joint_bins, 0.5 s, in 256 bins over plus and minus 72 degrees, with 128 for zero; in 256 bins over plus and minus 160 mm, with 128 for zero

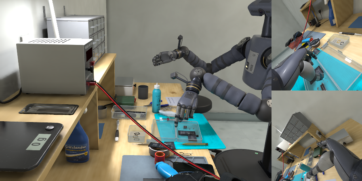R joints 40 38 -29 110 60 -40 86, 601 -80 217, 16 98 -15, 98 -17 -6, 96, tips 15 -12 123, 21 106 124, 4 106 125, -13 107 122, -28 104 102. L joints 40 53 -30 104 18 -105 88, 564 449 55, 19 6 -98, -34 -93 -12, 36, tips 15 -13 125, 15 -85 126, 6 -43 74, -10 -40 66, -21 -39 59. Torso joints 496. Camera 711 1511 527, 3 -95 -30, -100 -4 1

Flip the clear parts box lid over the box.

128 128 128 128 128 128 128 255 128 128 128 128 128 128 128 128 128 128 128 128 128 128 128 130 133 120 129 127 161 96 21 128 118 128 128 143 128 128 128 128 128 128 128 128 128 128 128
